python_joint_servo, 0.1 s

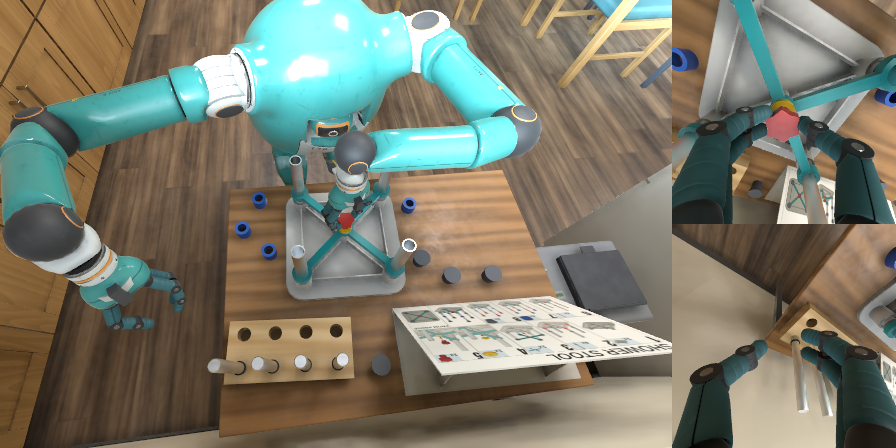R joints 3 92 47 105 97 -88 -92, 460 -476 205, 30 11 -95, -35 94 0, 36, tips 0 -27 145, 12 27 147, -12 27 147. L joints 125 31 -73 109 -84 91 -159, 374 -69 142, 0 0 -100, -9 100 0, 28, tips 0 23 144, 12 -21 146, -12 -24 146. Torso joints 313. Base. Camera 669 -243 787, -40 20 -89, 38 92 4
right.servo_j([0.052, 1.614, 0.824, 1.835, 1.696, -1.541, -1.604])
right.gripper.move(0.036)
right.move_thumb(0.000, -0.027, 0.145)
right.move_index(0.012, 0.027, 0.147)
right.move_middle(-0.012, 0.027, 0.147)
left.servo_j([2.180, 0.543, -1.275, 1.902, -1.472, 1.595, -2.780])
left.gripper.move(0.028)
left.move_thumb(0.000, 0.023, 0.144)
left.move_index(0.012, -0.021, 0.146)
left.move_middle(-0.012, -0.024, 0.146)
torso.move(0.313)
base.move(0.000, 0.000, 0.000)

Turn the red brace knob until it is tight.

right.servo_j([0.052, 1.612, 0.825, 1.836, 1.696, -1.542, -1.605])
right.gripper.move(0.037)
right.move_index(0.012, 0.027, 0.146)
left.servo_j([2.185, 0.539, -1.273, 1.904, -1.467, 1.597, -2.751])
left.gripper.move(0.013)
left.move_thumb(0.000, 0.015, 0.142)
left.move_index(0.012, -0.015, 0.144)
left.move_middle(-0.012, -0.017, 0.144)
